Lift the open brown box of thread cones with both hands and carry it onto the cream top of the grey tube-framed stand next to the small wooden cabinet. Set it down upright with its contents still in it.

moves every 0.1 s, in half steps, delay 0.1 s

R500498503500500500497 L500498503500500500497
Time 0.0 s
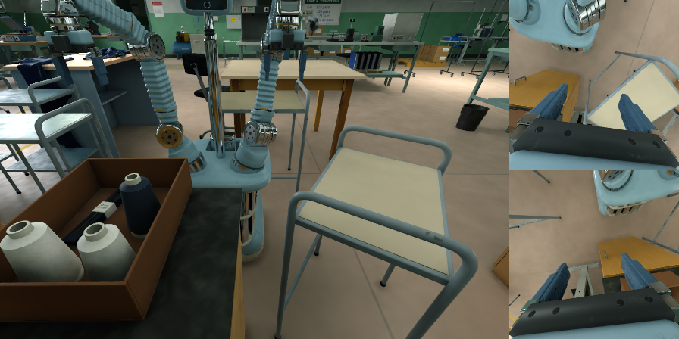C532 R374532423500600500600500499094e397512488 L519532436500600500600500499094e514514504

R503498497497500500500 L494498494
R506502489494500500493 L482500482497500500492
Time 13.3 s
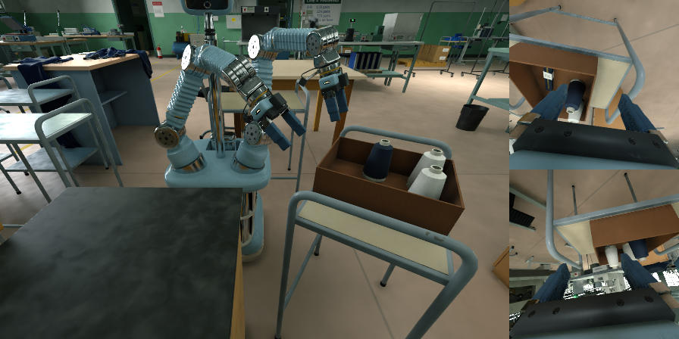C532 R524561389565564460552500585094e444524480 L567559432534591478553500585094e505515511

hold
hold
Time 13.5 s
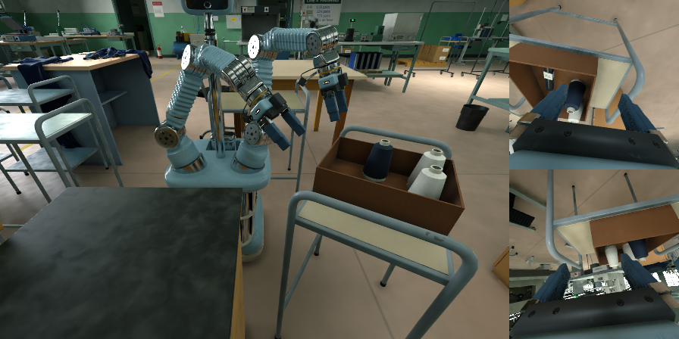C532 R524561389565564460552500585094e444524480 L567559431534591478553500585094e505515511

hold
hold
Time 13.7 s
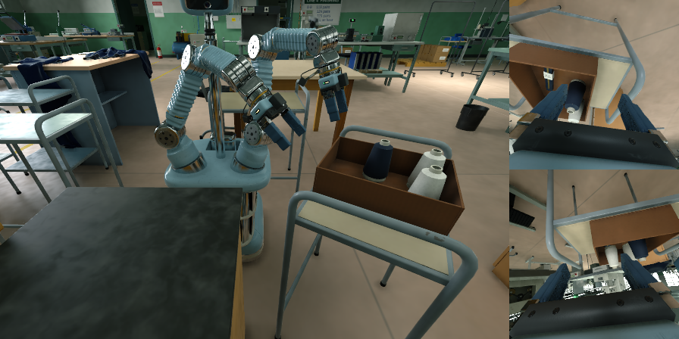C532 R524561389565564460552500585094e444524480 L567559431534591478553500585094e505515511

hold
hold
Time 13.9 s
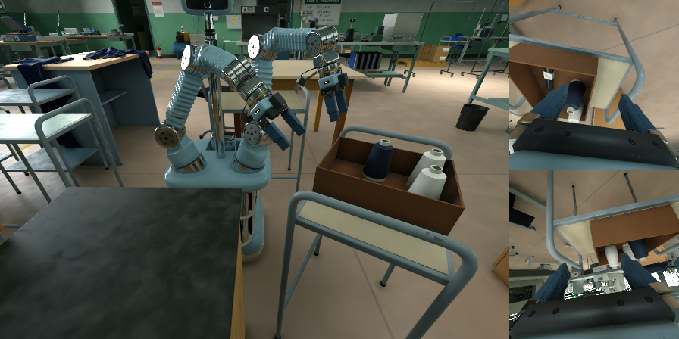C532 R524561389565564460552500585094e444524480 L567559431534591478553500585094e505515511

hold
hold
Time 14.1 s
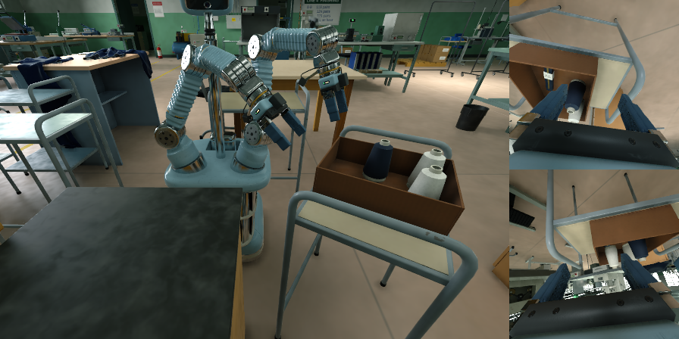C532 R524561389565564460552500585094e444524480 L567559431534591478553500585094e505515511

done
